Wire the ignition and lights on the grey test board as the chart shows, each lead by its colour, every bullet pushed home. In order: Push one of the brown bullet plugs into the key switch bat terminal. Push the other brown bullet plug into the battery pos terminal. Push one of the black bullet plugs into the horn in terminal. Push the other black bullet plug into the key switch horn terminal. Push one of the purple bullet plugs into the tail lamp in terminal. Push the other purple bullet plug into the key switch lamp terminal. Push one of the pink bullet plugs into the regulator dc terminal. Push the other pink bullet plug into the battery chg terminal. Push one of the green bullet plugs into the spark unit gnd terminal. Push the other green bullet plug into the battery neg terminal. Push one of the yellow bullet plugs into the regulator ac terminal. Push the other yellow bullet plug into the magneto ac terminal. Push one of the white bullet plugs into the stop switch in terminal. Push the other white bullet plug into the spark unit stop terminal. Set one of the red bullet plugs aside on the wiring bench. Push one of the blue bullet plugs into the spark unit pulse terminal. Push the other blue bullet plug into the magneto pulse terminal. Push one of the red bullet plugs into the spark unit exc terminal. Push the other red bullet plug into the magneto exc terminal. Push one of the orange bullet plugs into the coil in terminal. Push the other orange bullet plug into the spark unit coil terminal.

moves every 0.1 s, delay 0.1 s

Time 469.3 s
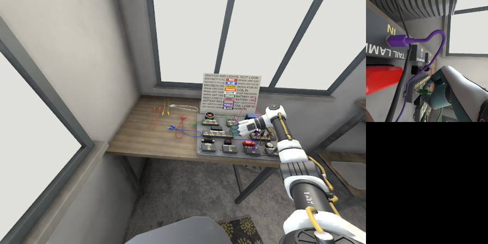C542 R576635375454568557420495441000t513537624i517558626m507545563r489543556l478542551e596599291

hold
R503504504
hold
hold
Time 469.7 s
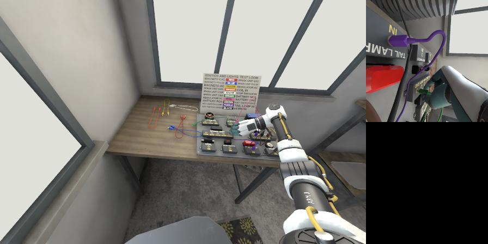C542 R576635375454568557420496441000t514537624i516558625m507545563r489543556l478542551e595599291

R502505503
R502506503t506527488i505472487
R503507503t507528487i506471486
R503508504i506471485
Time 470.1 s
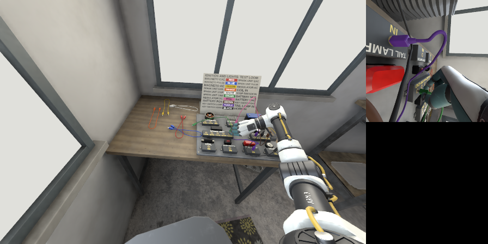C542 R577635375454568557420496441000t514537624i516558626m507545563r489543556l478542551e595599291

R503509504
hold
hold
hold
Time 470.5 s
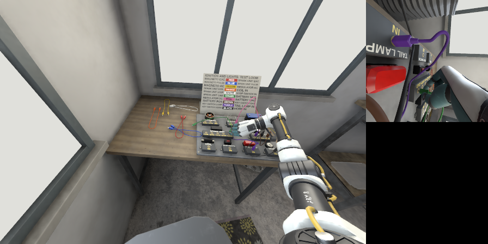C542 R577636375454568557420496441000t514538624i516558626m507545563r489543556l478542551e595599292

Rt507524489i505473487
R502506504t507522491i505475489
R502505504t507521492i505476490
R501504504t506520492i504477490
Rt506519492i504478490
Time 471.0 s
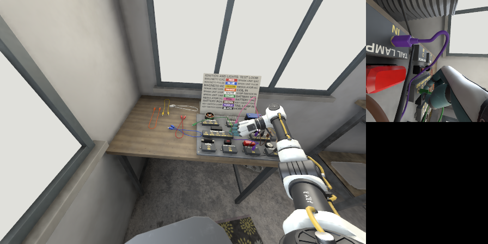C542 R577636375454568557420495441000t514537624i516558626m507545563r489543556l478542551e595599292

Ri504479491
Rt506518493
Rt505518493
hold
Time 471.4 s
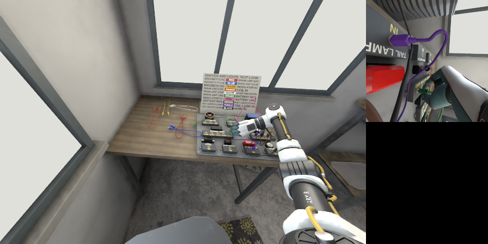C542 R576635375454568557420495441000t516537623i519558626m507545563r489543556l478542551e595599292

R502502504500500500500
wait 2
R502503503
R502502503
Rt506518493
